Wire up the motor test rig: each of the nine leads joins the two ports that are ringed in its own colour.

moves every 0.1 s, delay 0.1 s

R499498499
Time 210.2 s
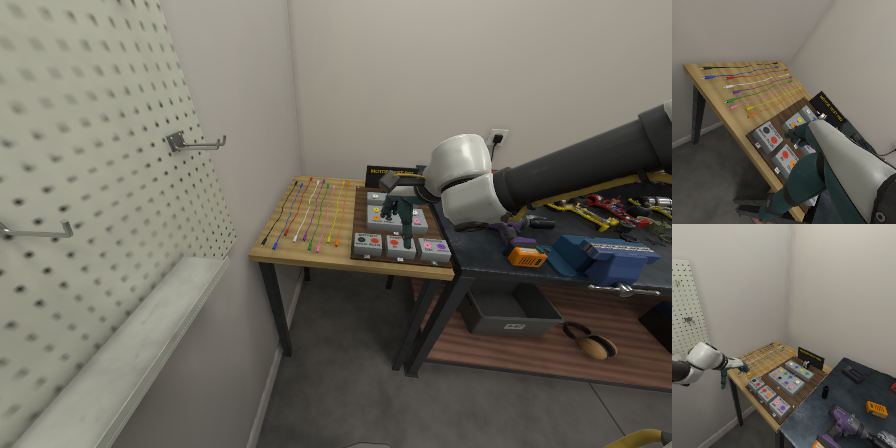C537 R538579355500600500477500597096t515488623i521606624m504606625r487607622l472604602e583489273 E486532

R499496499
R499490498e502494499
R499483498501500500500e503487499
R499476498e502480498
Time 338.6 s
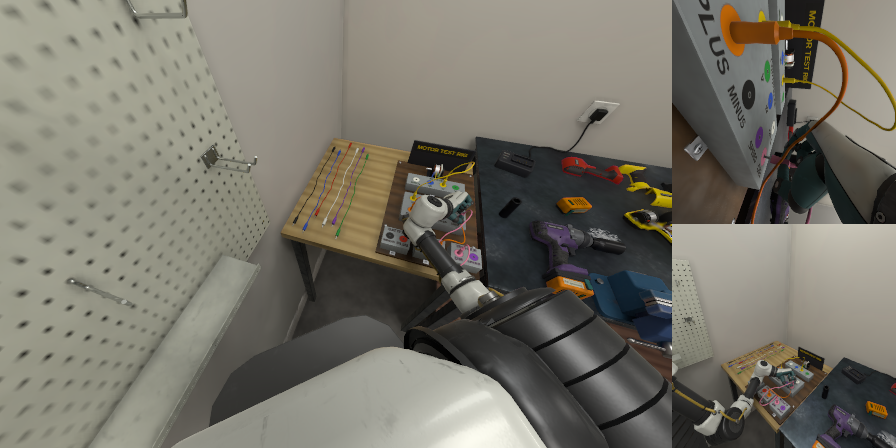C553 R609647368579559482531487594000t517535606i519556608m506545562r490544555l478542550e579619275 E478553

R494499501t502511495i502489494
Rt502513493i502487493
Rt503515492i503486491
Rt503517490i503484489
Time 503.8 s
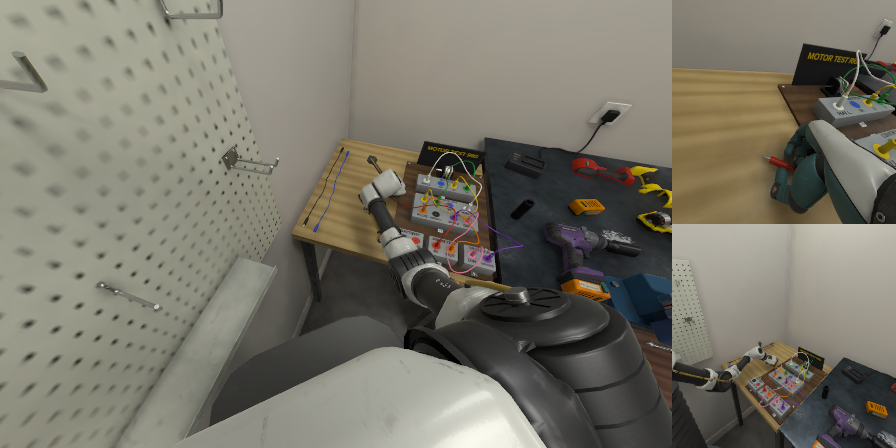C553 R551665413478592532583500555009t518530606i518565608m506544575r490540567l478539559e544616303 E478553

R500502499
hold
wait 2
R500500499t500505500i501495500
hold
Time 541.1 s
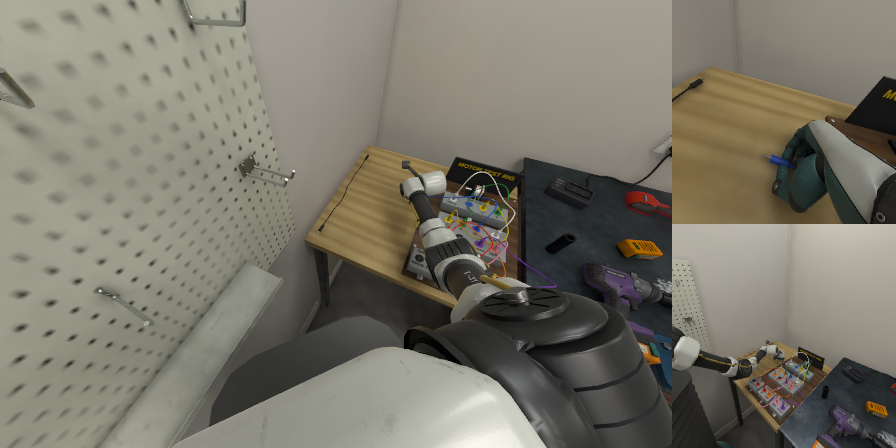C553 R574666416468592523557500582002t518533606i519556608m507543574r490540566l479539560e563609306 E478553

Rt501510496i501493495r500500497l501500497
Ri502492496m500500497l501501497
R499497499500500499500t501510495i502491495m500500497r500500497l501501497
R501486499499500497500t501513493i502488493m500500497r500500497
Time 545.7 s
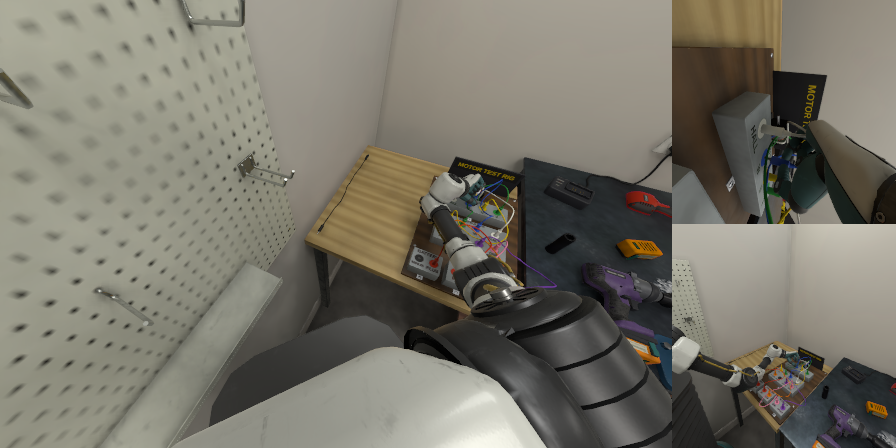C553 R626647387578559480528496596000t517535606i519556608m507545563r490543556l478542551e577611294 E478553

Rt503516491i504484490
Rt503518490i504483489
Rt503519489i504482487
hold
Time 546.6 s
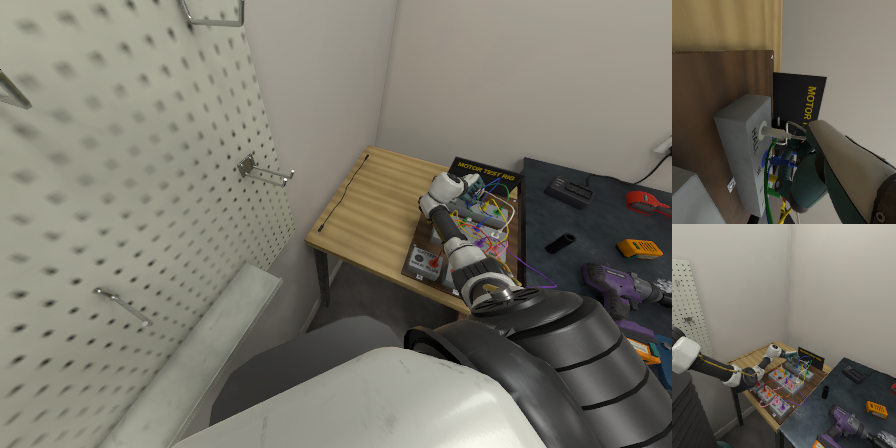C553 R626647387578559479528496596000t516536606i519556609m507545563r490543556l478542551e577611294 E478553

R498500498501502500500t505524483i506476481
R497501498502503499500
R497502498502504499500t505525483
R497503498502505500500
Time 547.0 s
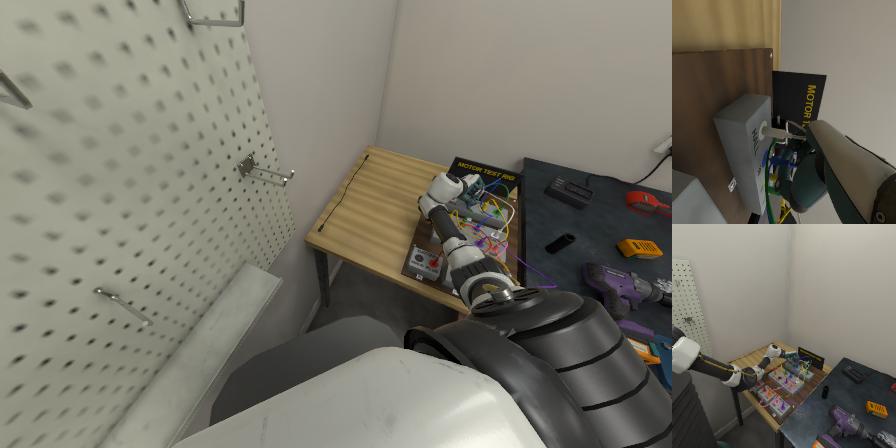C553 R626647387578558478531494595000t516536606i518556609m507545563r490543556l478542551e575612295 E478553

R497503499502505500500
R497504499501505500500
R498504499500504500500
R498504499500503501500
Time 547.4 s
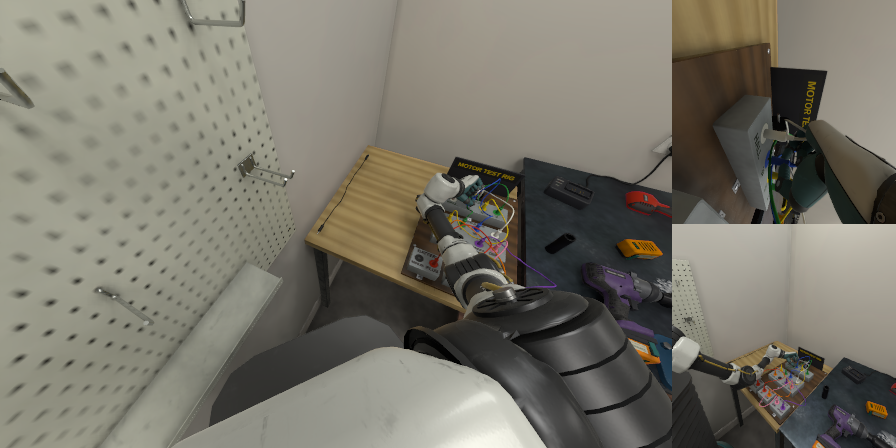C553 R626648387577559474537491592000t516537607i518556609m507545563r490543556l478542551e573611298 E478553

hold
hold
R498503498499500500500
hold
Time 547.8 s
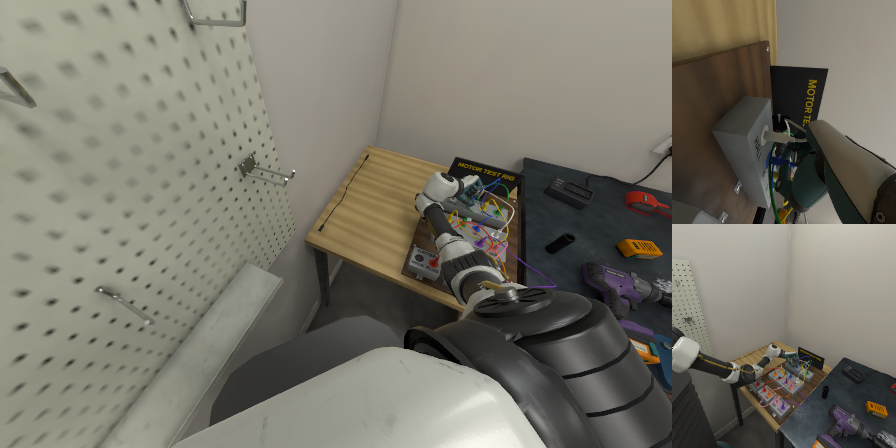C553 R626648387576559473540491591000t515537607i518556609m507545563r490543556l478542551e572611299 E478553

hold
hold
hold
hold
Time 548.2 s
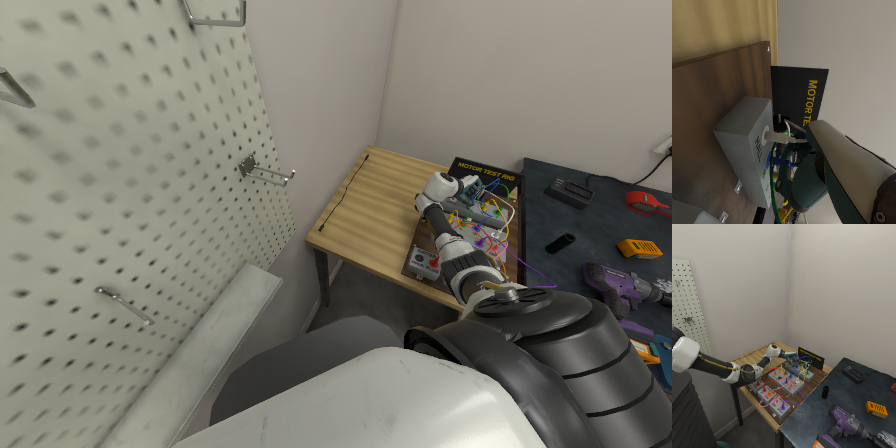C553 R625648387576559472540491591000t515537607i518556609m507545563r490543556l478542551e572611299 E478553

hold
R499502498
hold
R499502498t506525481i507474479
R499504498501498500500
R498505497502495499500
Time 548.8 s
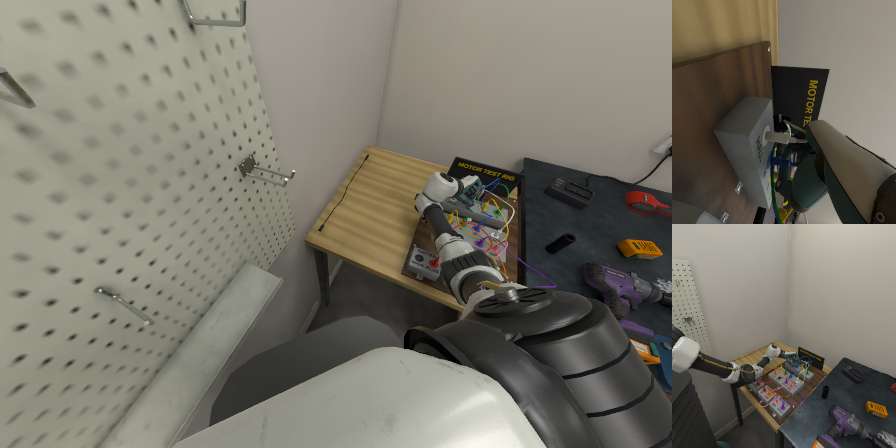C553 R626649387576559473539491592000t515537607i518556609m507545563r490543556l478542551e572611298 E478553

R498507497502490499500i506474479
R499509497502487499500
R499508496501486500500
R499507497499487500500
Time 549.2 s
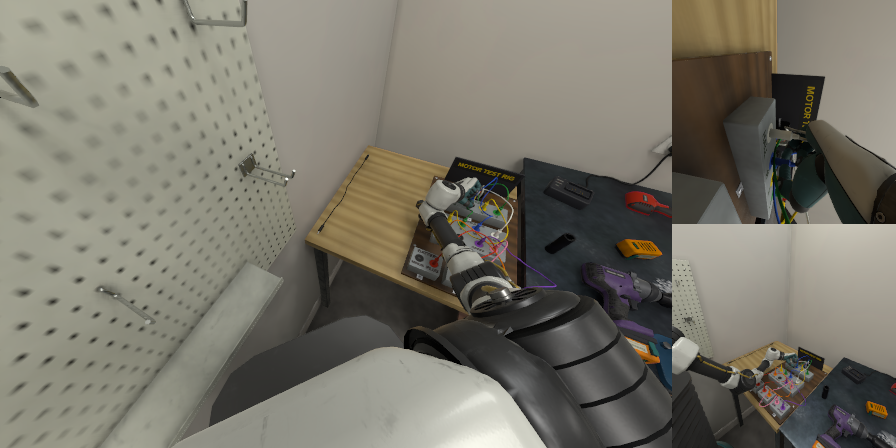C553 R626649388580558488523487596000t515537606i518556609m507545563r490543556l478542551e579613291 E478553

R499507497499492500500
R499507497499496500500
R499507498499498500500
hold
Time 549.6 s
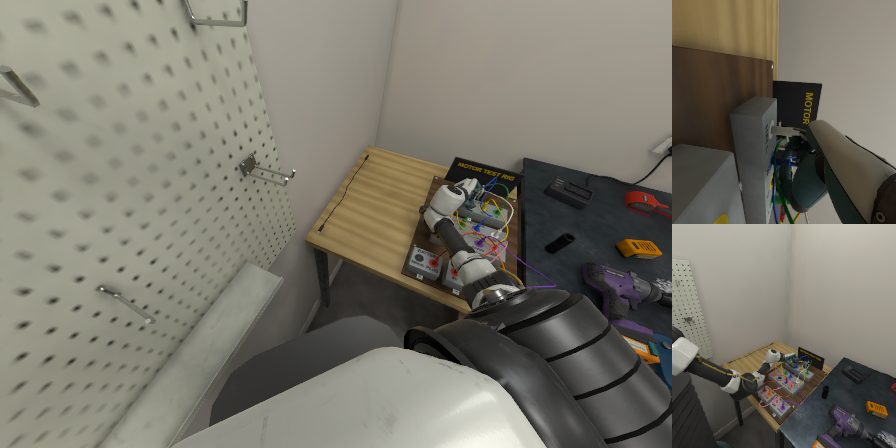C553 R626649388581558495516487598000t515537606i518556609m507545563r490543556l478542551e582613288 E478553

hold
hold
hold
R499502497t506524483i506475480
R499499497t505516490i504483487m500499503r500498502l500499501
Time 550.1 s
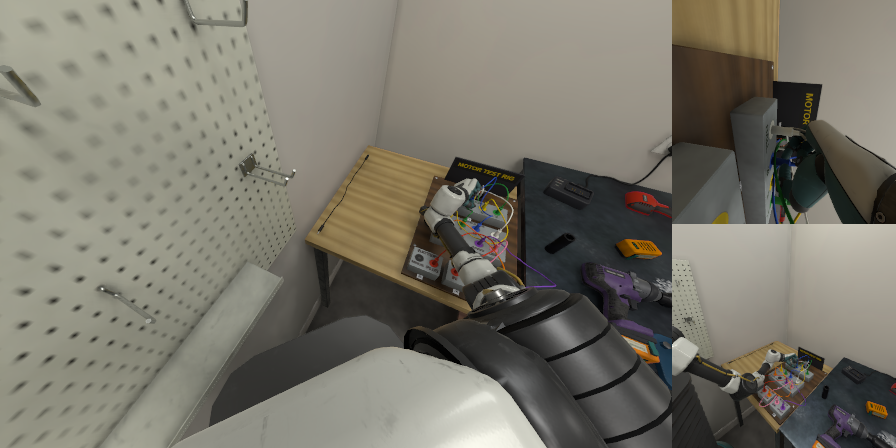C553 R626649388581558495515487598000t515537606i518557609m507545563r490543556l478542551e582613287 E478553

R500498498t503502497i501498495m500500507r500498506l501499504
Rt502493500i499508498m500499510r500497507l501498508
R499498498t502492500i499509499r500499508l501498507
Rt501491501i499509500m500500505
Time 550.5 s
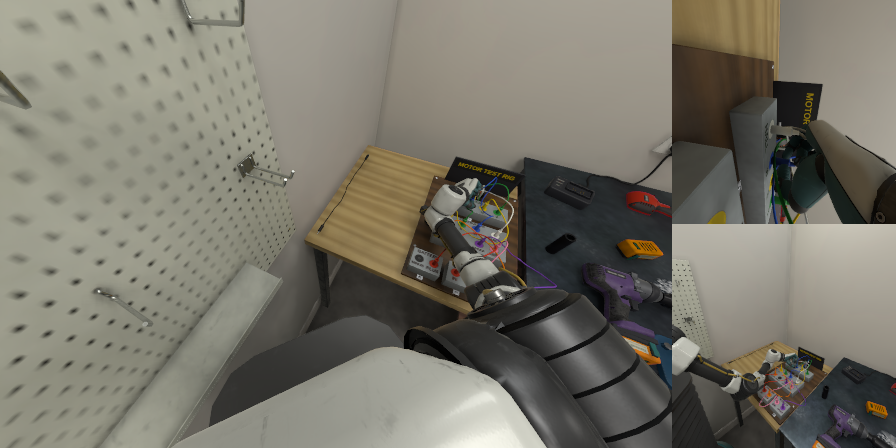C553 R625649387581559494516488598001t517535606i518558607m507544569r490541561l479540555e582612286 E478553

Rt500497500i499503500r500500502
Rr500500501l500500501
Ri500498500
R498496499
R492485500500500500500
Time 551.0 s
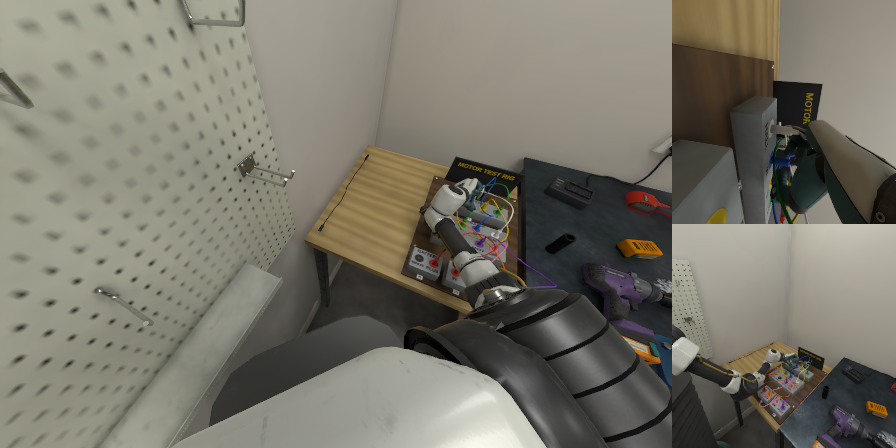C553 R625649387581559494516488598010t517529606i518565607m507544574r490540566l479539560e582613286 E478553

R485471501499499501500
R479459502498498503500
R475454502496497506500
R468456502494495508500
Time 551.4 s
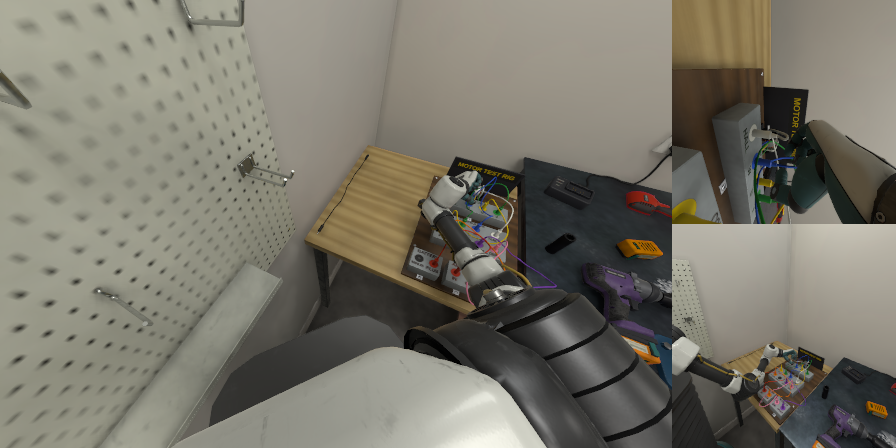C553 R620639387580560495515490598010t517529606i518565607m507544574r490540566l479539560e584611286 E478553

R461461501493492510500
R455473499492490512500
R452482497491489513500
R450493496491488513500
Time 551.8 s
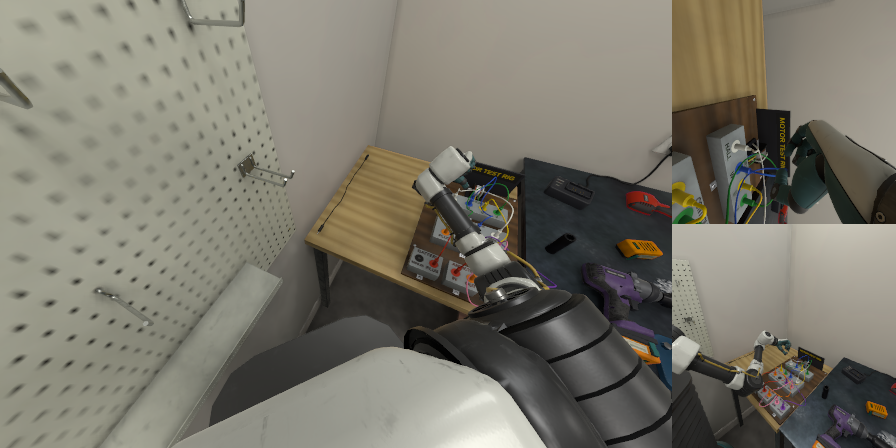C553 R604625388571571497504501600010t517529606i518565607m507544574r490540566l479539560e586608290 E478553

R451500495491488513500
R451507494491488514500
R451509494492488514500
R451512493492488514500
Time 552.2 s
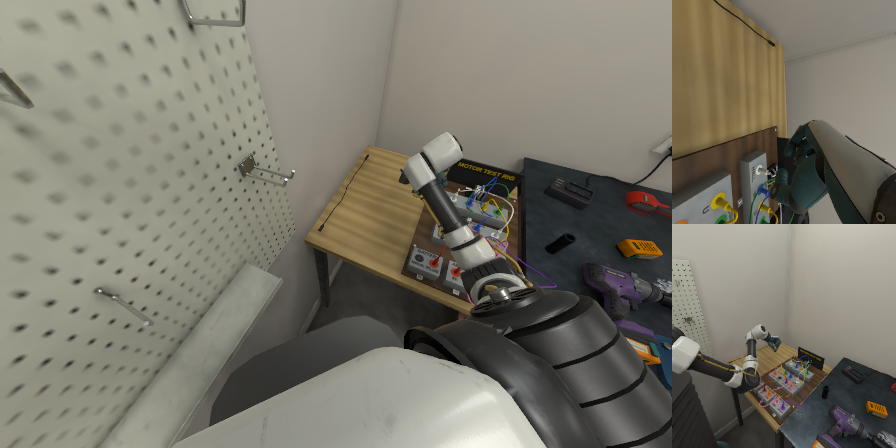C553 R581626386554584498483514598010t517529606i518565607m507544574r490540566l479539560e578611293 E478553

R452513493491488514500
R451515493491488514500
R451515493492488514500
R451517492492487514500
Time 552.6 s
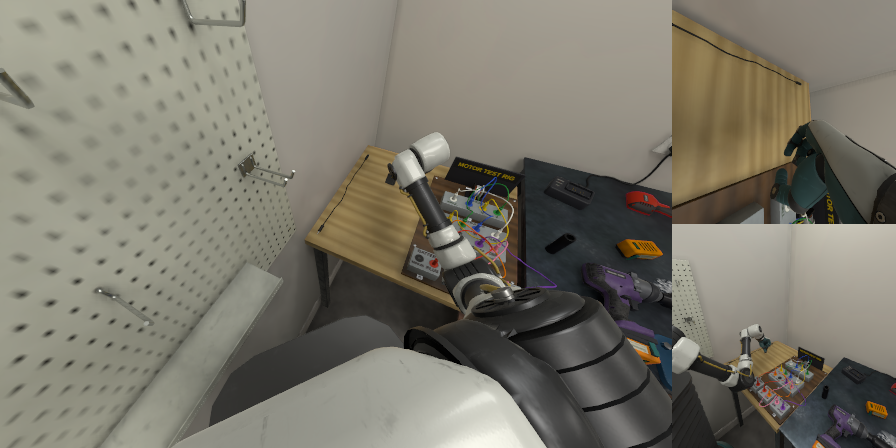C553 R560632383538593495463520591010t517529606i518565607m507544574r490540566l479539560e569615295 E478553

R452517492492487513500
R452517491492488513500
R451517491492488514500
R451517490492488514500
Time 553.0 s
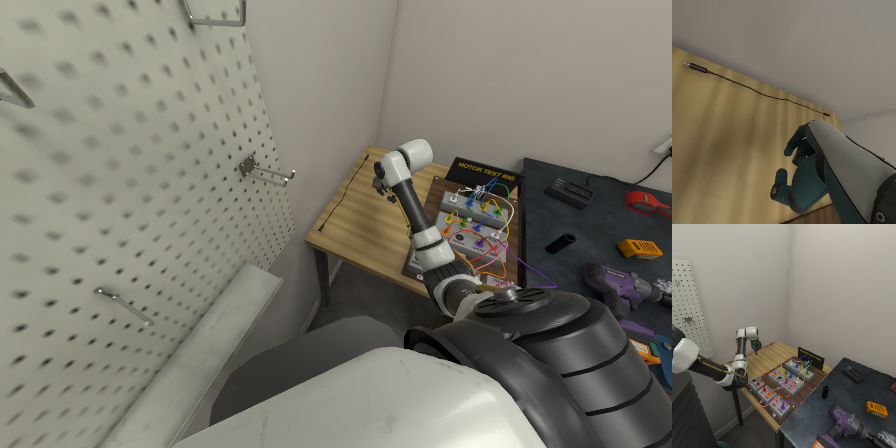C553 R539640380521597489443521579010t517529606i518565607m507544574r490540566l479539560e559618296 E478553

R452518490492488514500
R451519489492487514500
R452518489493487514500
R451518488493488514500
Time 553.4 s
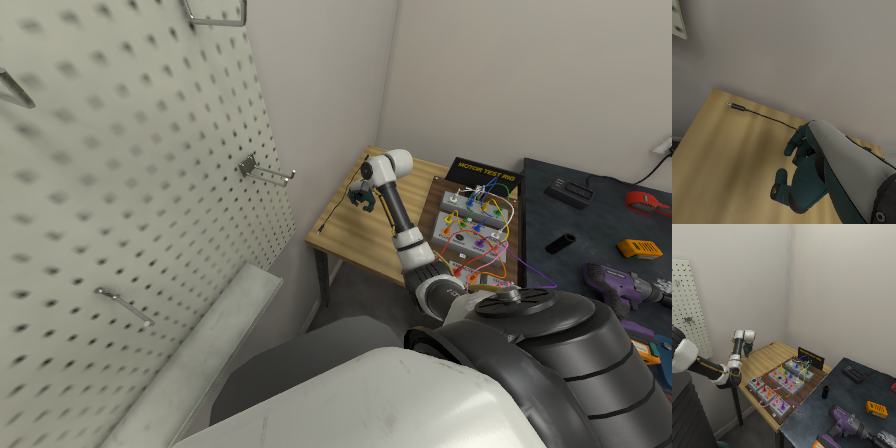C553 R520648376506598481428517567010t517529606i518565607m507544574r490540566l479539560e551619297 E478553

R451518488493488514500
R453517487493489514500
R459516487494490513500
R469516490496493510500
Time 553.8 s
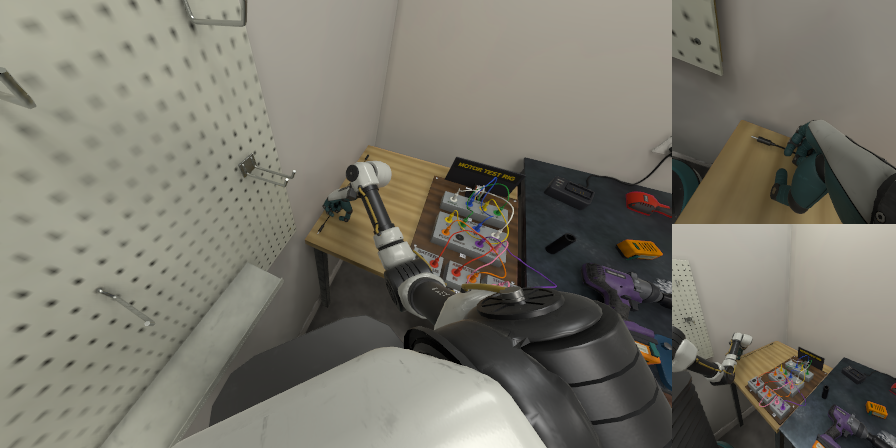C553 R500656371490595470415507551010t517529606i518565607m507544574r490540566l479539560e541619298 E478553

R480514493498496506500
R490508496499498503500
R496503498
R499500498
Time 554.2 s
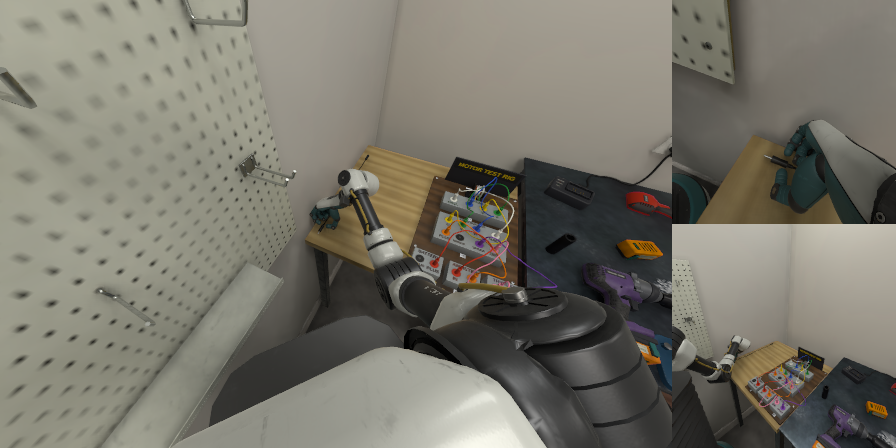C553 R490662368483592465410500544010t517529606i518565607m507544574r490540566l479539560e536618299 E478553

R499499498
hold
hold
hold
R499504499
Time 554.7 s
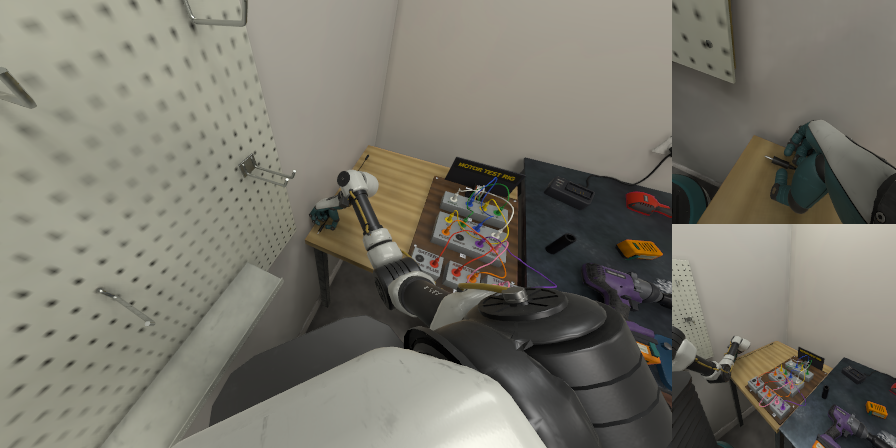C553 R490662368483592465410500544010t517529606i518564607m507544574r490540566l479539560e536618299 E478553

R499508499
R499509499
R499506500
R499502499i500501501
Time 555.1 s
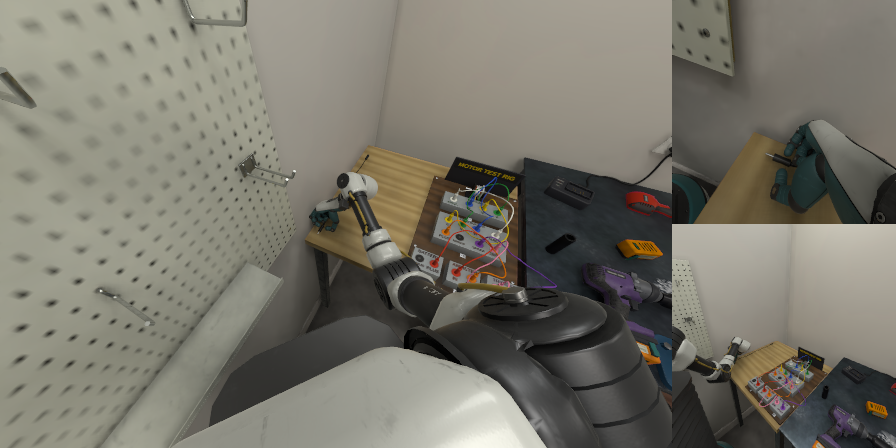C553 R489666368483592465410500544010t517529606i518564607m507544574r490540566l479539560e535618299 E478553

hold
Rt500501501
hold
R499500499500500500500t499505501i500496501
R499501499i500495500
hold
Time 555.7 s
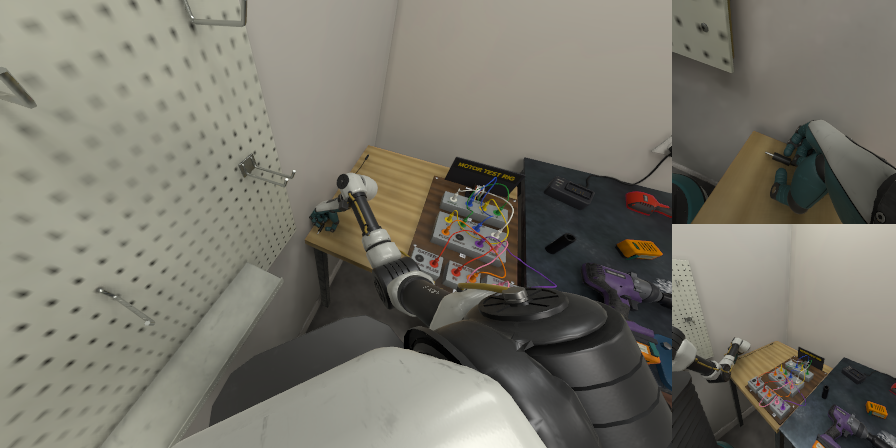C553 R489666369483592465410500545009t518530607i518564608m507544574r490540566l479539560e535618299 E478553

R500502498t500503500i501495500
Ri501495500
Ri501495500
Rt499500499i500498499
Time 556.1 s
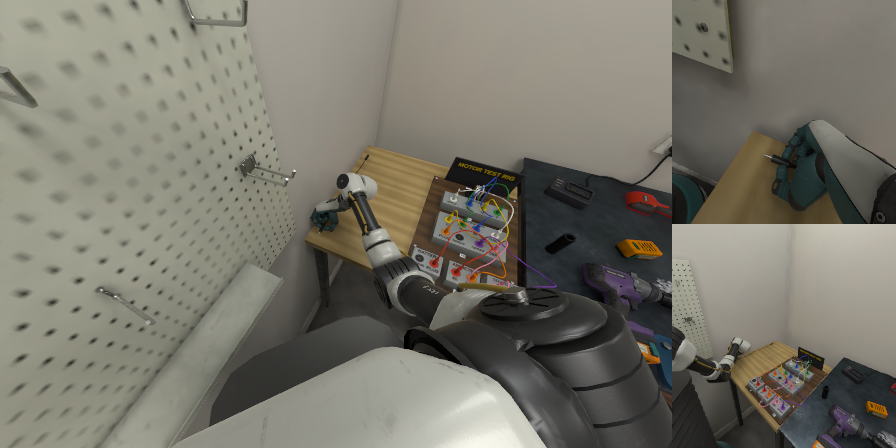C553 R489666369483592465410500545002t518534606i519558608m507544574r490540566l479539560e535618299 E478553

Rt500504497i501495497m500500497r500500498l500500498
Rt500509495i501492495r500500497
Rm500500497l501500497
Rt501510496i502491496m500500497r500500497
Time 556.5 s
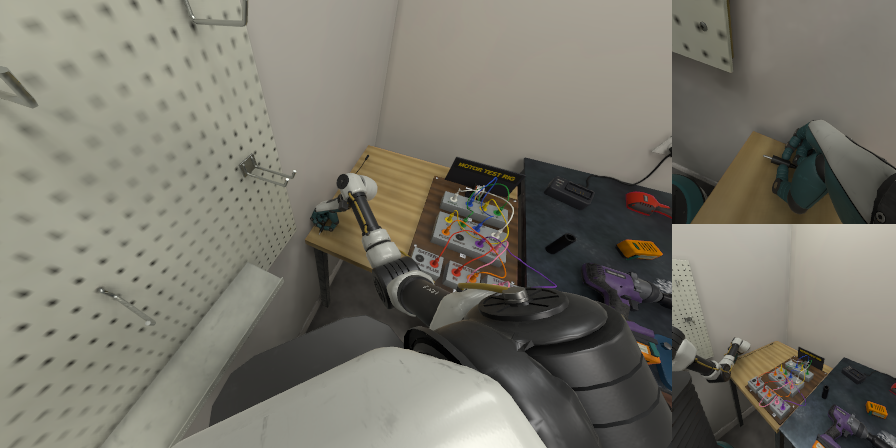C553 R489666369483592465410500544000t518535605i519556607m507544572r490540564l479539558e535618299 E478553

R502499498t501512495i502489495m500500497r500500497l501501497
R506490498501502498500t502515492i503486492m500500497
R512480499502504496500i501485491m500500497r500500497l500500498
R523474499503506492500t502512494i501488493m500500497l500500498
